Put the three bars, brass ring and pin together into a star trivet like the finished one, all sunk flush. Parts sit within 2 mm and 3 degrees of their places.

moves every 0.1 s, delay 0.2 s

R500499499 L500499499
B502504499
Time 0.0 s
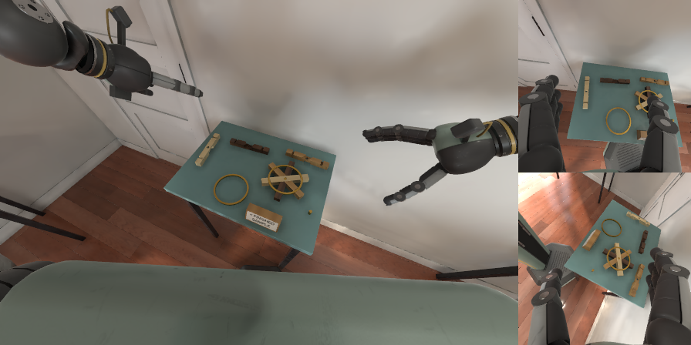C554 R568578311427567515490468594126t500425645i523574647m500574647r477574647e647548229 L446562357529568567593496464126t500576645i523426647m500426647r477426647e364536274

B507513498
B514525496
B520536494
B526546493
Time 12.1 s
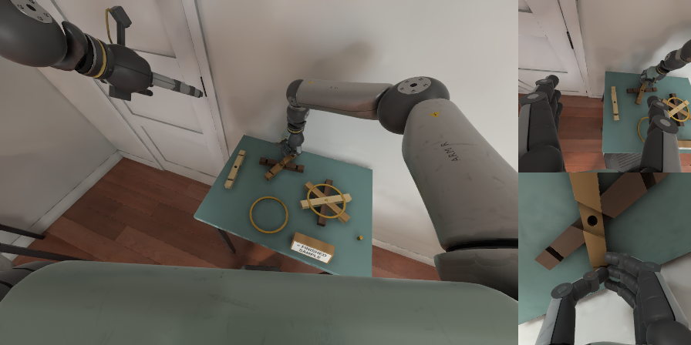C554 R535652386505600508431497573000t500498637i523507642m500510644r477505642e571552324 L446562357529568567593496464126t500576645i523426647m500426647r477426647e365536274

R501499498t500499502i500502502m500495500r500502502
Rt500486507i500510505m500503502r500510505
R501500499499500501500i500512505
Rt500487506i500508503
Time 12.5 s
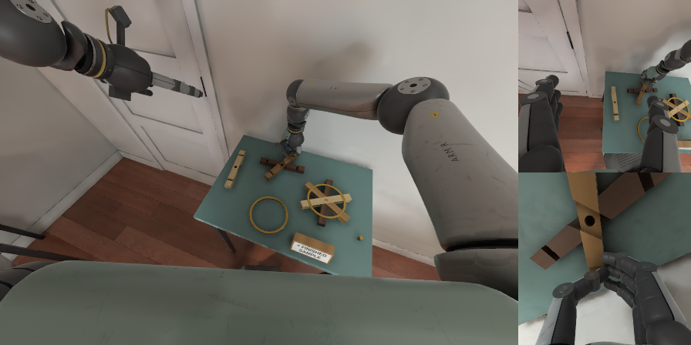C554 R535652386505600508431497573000t500497639i523505643m500511645r477505643e571552324 L446562357529568567593496463126t500576645i523426647m500426647r477426647e365536274

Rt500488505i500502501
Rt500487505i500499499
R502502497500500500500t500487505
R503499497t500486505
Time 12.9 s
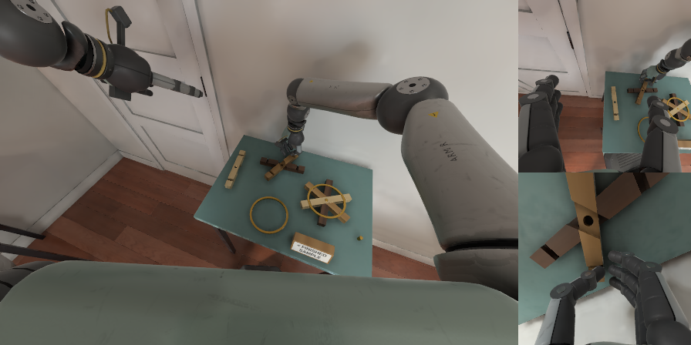C554 R535652387504600507431497573004t500491642i523514647m500513646r477513647e570552324 L446562357530568567593496464126t500576645i523426647m500426647r477426647e365536274

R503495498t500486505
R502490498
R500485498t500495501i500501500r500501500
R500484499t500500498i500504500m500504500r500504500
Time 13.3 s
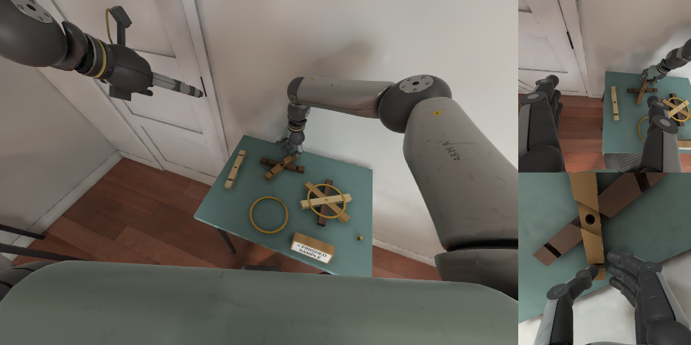C554 R535650386504600507431498573016t500480647i523513646m500513646r477513647e571551324 L446562357529568567593496463126t500576645i523426647m500426647r477426647e365536274

R501486499t500500497i500508500m500508500r500508500
R501491499t500498498i500509500m500509500r500508500
Rr500506500
hold
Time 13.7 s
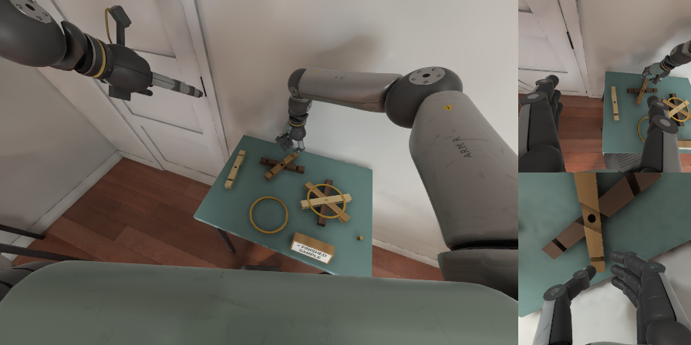C554 R535644386504600507431497572023t500478646i523518646m500518646r477518647e572548323 L446562357529568567593496464126t500576645i523426647m500426647r477426647e365536274

hold
R511496493501492497500 L504509498497500501500t500499500i500501500m500501500r500501500
R522493486502482494500 L507520497494499502500t500496500i500504500m500504500r500504500
R534490481503473491500 L512531496491499504500t500492500i500508500m500508500r500508500
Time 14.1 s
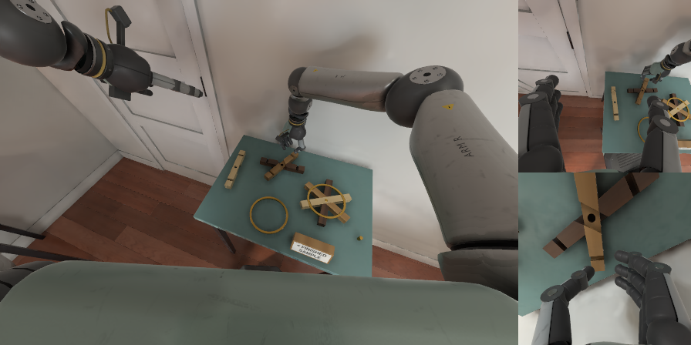C554 R535644386504600507430498572030t500475645i523523646m500523647r477523647e572548323 L446562357529568567593496464126t500576645i523426647m500426647r477426647e365536273

R541488476503466488500e534473487 L516540495489499505500t500490500i500510500m500510500r500510500e514490522
R546486474503461487500e537470483 L517547495487498505500t500490500i500510500m500510500r500510500e518484523
R548486472503459486500e544477478 L516550494486498506500t500491500i500510500m500510500r500510500e521486528
R548486471504459486500e549487474 L516552494485498506500t500493500i500510500m500510500r500510500e525488531
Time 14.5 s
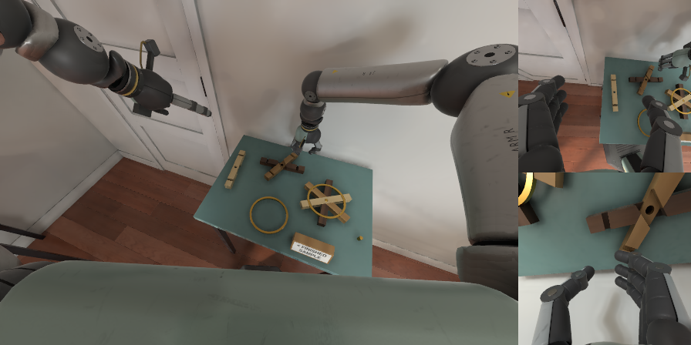C554 R550640378515597517407508535030t500475645i523523646m500523647r477523647e585539319 L451578355524579556594496466113t500567645i523436647m500436647r477436647e368534280

R547486472503460485500e552496469 L516552495485498506500t500494500i500511500m500511500r500511500e528493533
R549486472501460482500e548497467 L516552495485498506500t500494500i500511500m500511500r500511500e531501536
R549486472500461480500e543499466 L516552495485498506500t500493500i500511500m500511500r500511500e534509538
R546486473499463478500e538501466 L516552496486498506500t500492499i500511500m500511500r500511500e535510536
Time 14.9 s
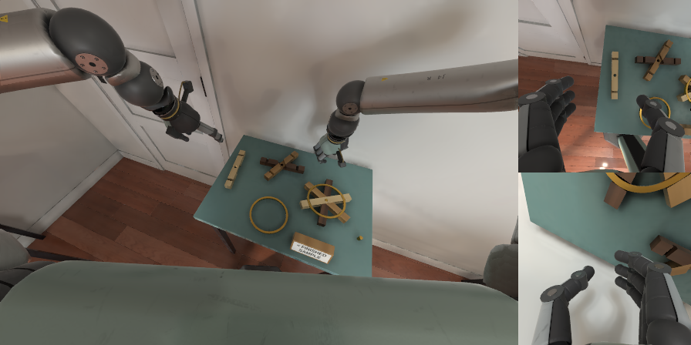C554 R572633367521592534407530477030t500475645i523523646m500523647r477523647e606531308 L457601353515592537595496470092t500558646i523449647m500449647r477449647e378528293

R546486472498464475500e534501464 L516553495486498506500t500491499i500511500m500511500r500511500e539506534
R547486472498465473500e535506459 L515552495486498506500t500491500i500512500m500512500r500512500e541509532
R546486473498465474500e541519448 L514549496486498505500t500490500i500506500m500506500r500506500e539516528
R542488475498468476500e542531438 L511542496489498504500t500490500i500505500m500505500r500505500
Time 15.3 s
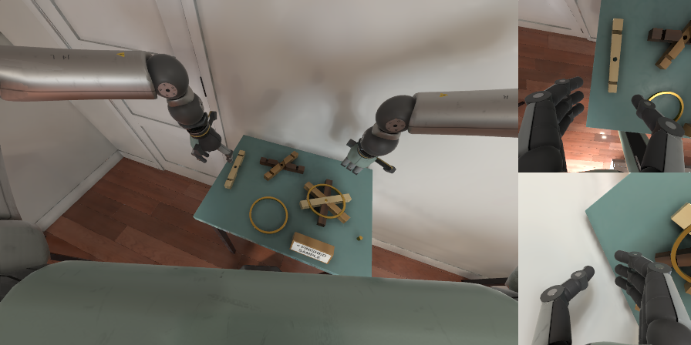C554 R593627357529583547448555435030t500475645i523523646m500523647r477523647e624531292 L464625351506598516596499473070t500550645i523462647m500462647r477462647e393531309

R538489478498472478500e535534435 L508533497492499503500t500490500i500504500m500504500r500504500
R531490482499478482500e525531439 L505525498495500502500t500490500
R521492487500484487500e516528449 L501520498t500498500
R511495492500490492500 L499514499t500489498i500508499m500508499r500508499
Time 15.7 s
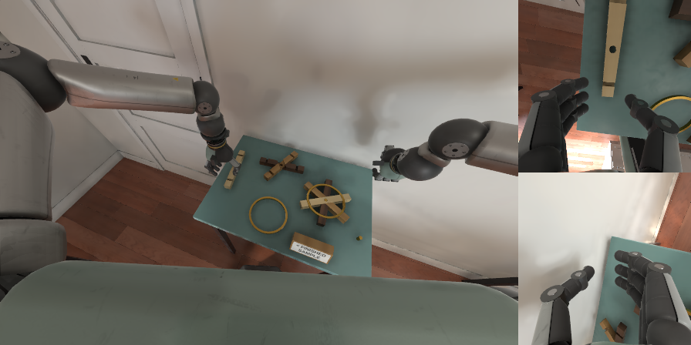C554 R610623347533574559501562422030t500475645i523523646m500523647r477523647e641543266 L468642350500600501597500475053t500539645i523469647m500469647r477469647e406539319

R504498497 L498507500t500498500i500502500m500502500r500502500
R500499500500499499500 Lt500495500i500501500m500501500r500501500
Li500498500m500498500r500498500
R499499499 Lt500497500i500499500m500499500r500499500
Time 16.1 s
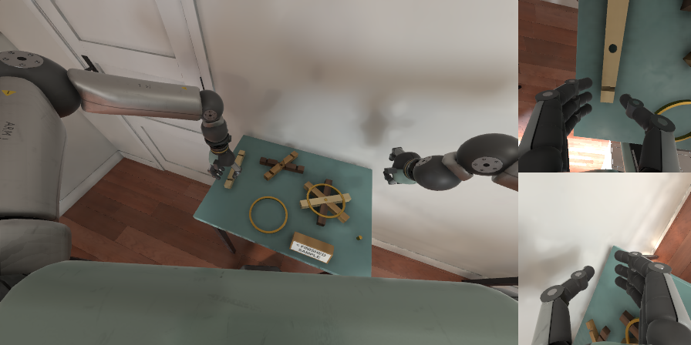C554 R616621345532570563517562423030t500475645i523523646m500523647r477523647e646551251 L468647350500600500597500475042t500533645i523473647m500473647r477473647e408542321

hold
hold
hold
hold
hold
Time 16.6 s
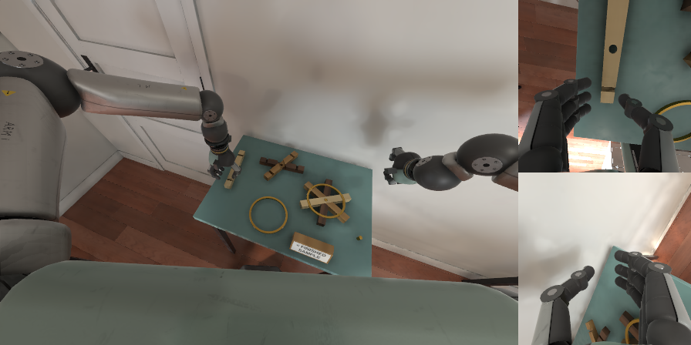C554 R616621345532570563517562423030t500475645i523523646m500523647r477523647e646551250 L468647350500600500597500475040t500530645i523472647m500472647r477472647e408542320

hold
R497499499 L498499498
hold
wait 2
L502509497
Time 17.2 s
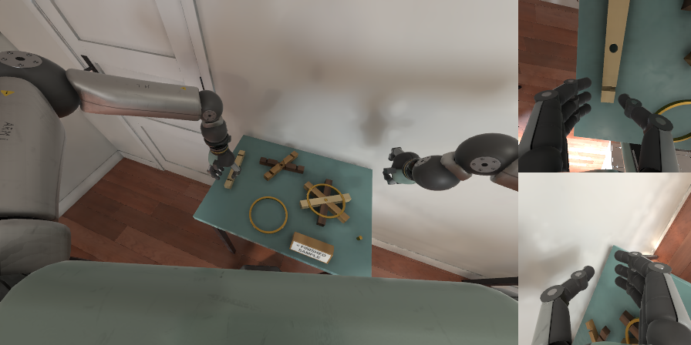C554 R615621345532570563517562423030t500475645i523523646m500523647r477523647e646550251 L468647350500600500597500475040t500530645i523472647m500472647r477472647e408542320

L504519496
L503523497500501500500
L501521499t500498500i500502500m500502500r500502500
L499513499t500495500i500506500m500506500r500506500
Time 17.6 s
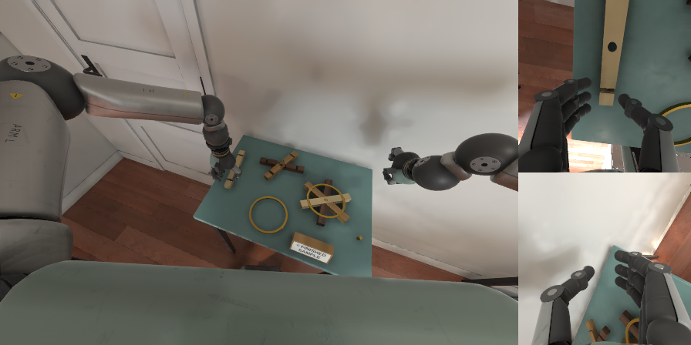C554 R615621345532570563517562423030t500475645i523523646m500523647r477523647e646550251 L469651349500600500597500475040t500530645i523472647m500472647r477472647e409545321

R499498499 L499504499t500492500i500509500m500509500r500509500
R499498499 Lt500489500i500511500m500511500r500511500
Lt500494500i500501500m500501500r500501500
Lt500493498i500504499m500504499r500504499
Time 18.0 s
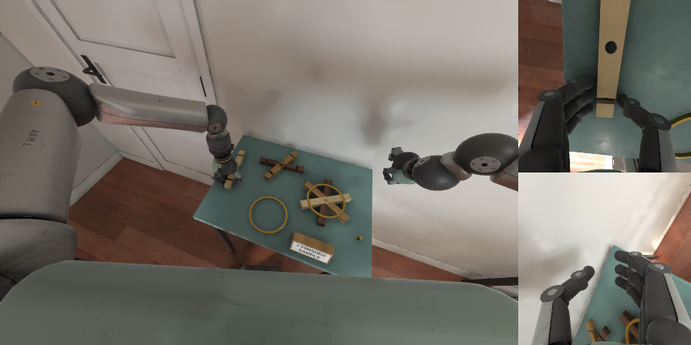C554 R615621345532570563517561423030t500475645i523523646m500523647r477523647e646550251 L470658349500600500597500474031t500526645i523477647m500477647r477477647e411548322

Lt500484494i500508497m500508497r500508497
L499498499t500476489i500514495m500514495r500514495
L499487499t500476489i500514495m500514495r500514495
L500475499t500476489i500515495m500515495r500515495
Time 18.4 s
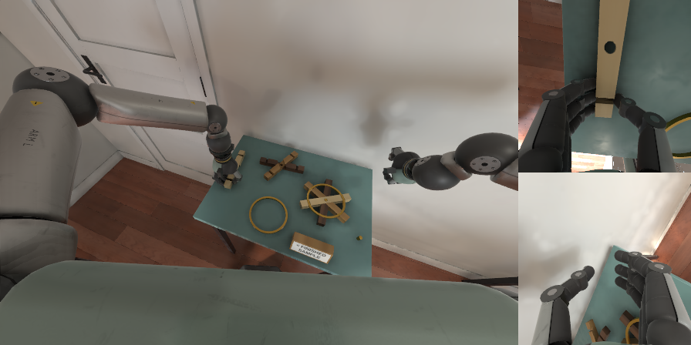C554 R615621345532570563517562423030t500475645i523523646m500523647r477523647e646550251 L470658349500600500597500474022t500520645i523481647m500481647r477481647e411549322

L508467499500498499500
L518466499500495500500
L539476501500490500500
L557490503500486500500
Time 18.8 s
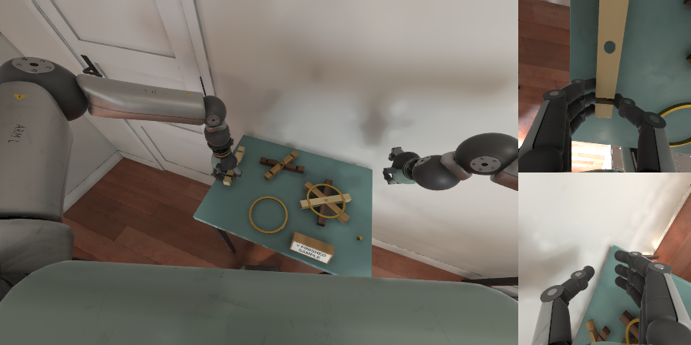C554 R615621345532570563517562423030t500475645i523523646m500523647r477523647e646550251 L470651349500600500597500475020t500520644i523482646m500482646r477482646e410544321

L566498504500484500500e564502514
L567499505500483500500e568495508
L566498504501483500500
L564498504501484500500
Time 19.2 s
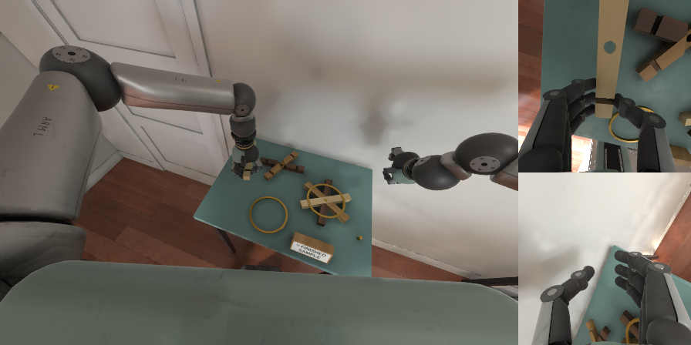C554 R615621345532570563517561423030t500475645i523523646m500523647r477523647e646550251 L493643351500600500600500494020t500520644i523482646m500482646r477482646e429542326

L560499504501485499500
L548504504501488499500
L530510503501492500500
L511515501
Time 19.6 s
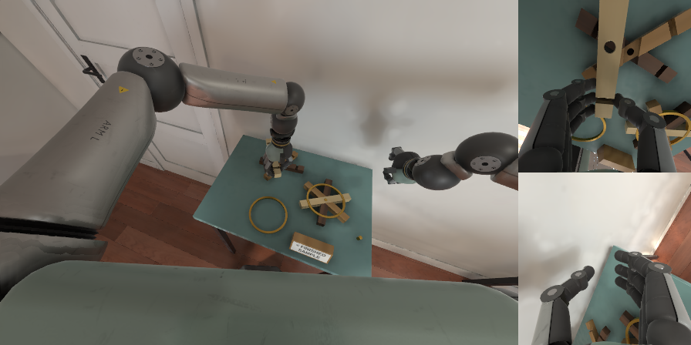C554 R615621345532570563517562423030t500475645i523523646m500523647r477523647e646550251 L518642353500600499599500516020t500520644i523482646m500482646r477482646e456544327

L501512500
L498506499500500499500
L498503499
L499502499
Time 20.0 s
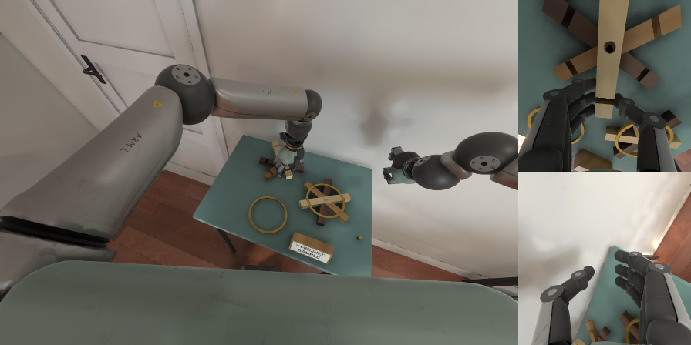C554 R615621345532570563517562423030t500475645i523523646m500523647r477523647e645550252 L529648354499600500597501526020t500520644i523482646m500482646r477482646e466549325

L500502499
L499501499
hold
hold
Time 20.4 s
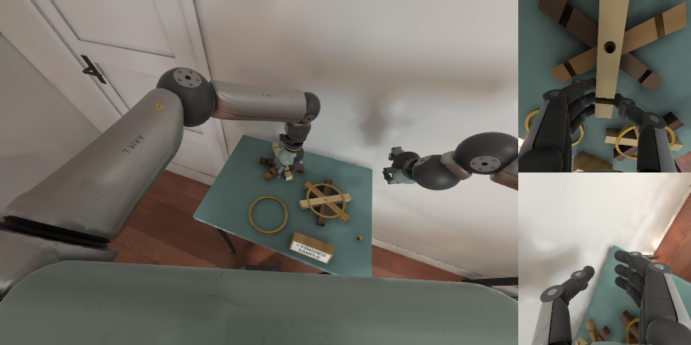C554 R615621345532570563517562423030t500475645i523523646m500523647r477523647e646550251 L529649354500600499597500526020t500520644i523482646m500482646r477482646e466550325

L499499499
hold
hold
hold
hold
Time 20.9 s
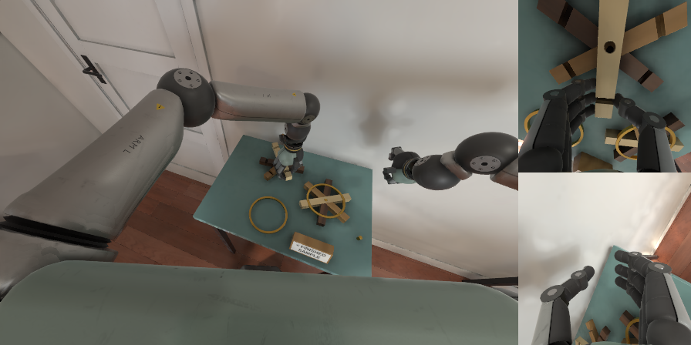C554 R615621345532570563517562423030t500475645i523523646m500523647r477523647e646550252 L529650354500600499597500526020t500520644i523482646m500482646r477482646e466550325

L500501497501501501500
L501502496501502502500
L502503496501502503500
L501503498
L499503499
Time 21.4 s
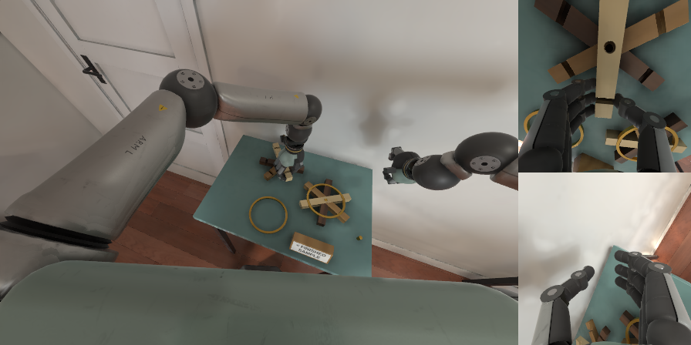C554 R615621345532570563517562423030t500475645i523523646m500523647r477523647e646550251 L530650354499600500597501524020t500520644i523482646m500482646r477482646e468550324

L498502500499500499500
L498500501497500499500
L498499502494500499500
L498499501493500499500
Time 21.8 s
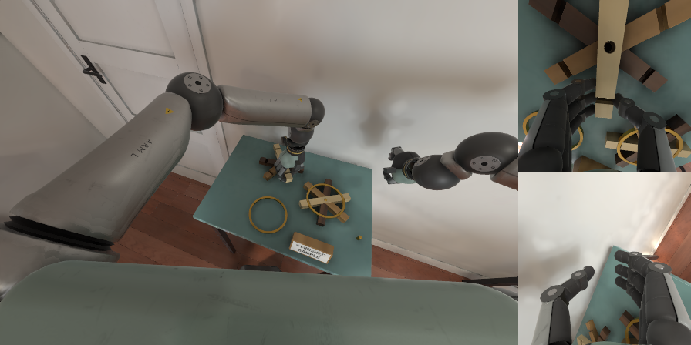C554 R615621345532570563517562423030t500475645i523523646m500523647r477523647e646550252 L530652353497600500597503523020t500520644i523482646m500482646r477482646e470551324

L499499501495500499500
L499499500497500499500
hold
L498498497
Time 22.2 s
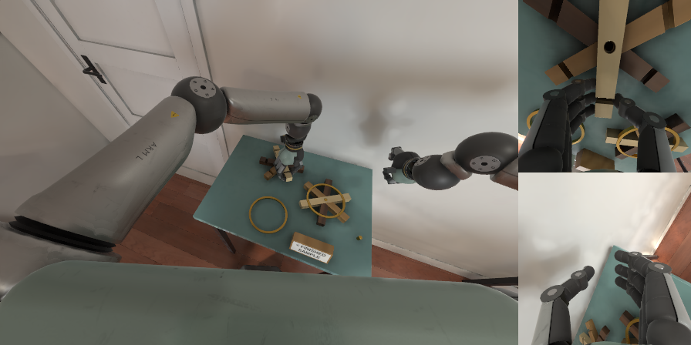C554 R615621345532570563517562423030t500475645i523523646m500523647r477523647e646550252 L530652354499600491597503523020t500520644i523482647m500482646r477482646e472553323

L499498496
L499499497
L500501497502500500500
L500503497504500500500
